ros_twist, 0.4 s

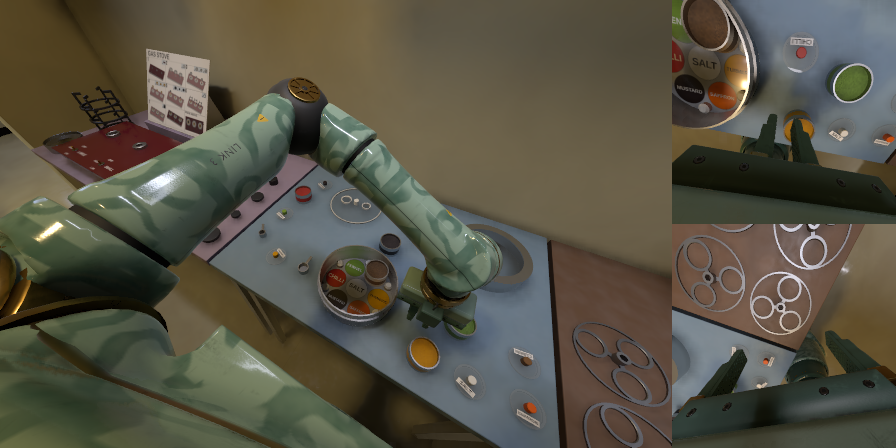R 339 -401 178, -1 0 -100, -82 -58 1, 110. L 360 -18 94, 0 1 -100, 0 -100 -1, 21. Base. Camera 127 40 557, 59 34 -73, 50 -87 0

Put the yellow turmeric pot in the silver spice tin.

right_twist: {linear: {x: 0.000, y: 0.000, z: 0.000}, angular: {x: 0.00, y: 0.00, z: 0.00}}
right_gripper: {position: 0.110}
left_twist: {linear: {x: -0.064, y: -0.081, z: -0.051}, angular: {x: -0.01, y: -0.01, z: 0.00}}
left_gripper: {position: 0.021}
cmd_vel: {linear: {x: 0.000, y: 0.000}, angular: {z: 0.000}}
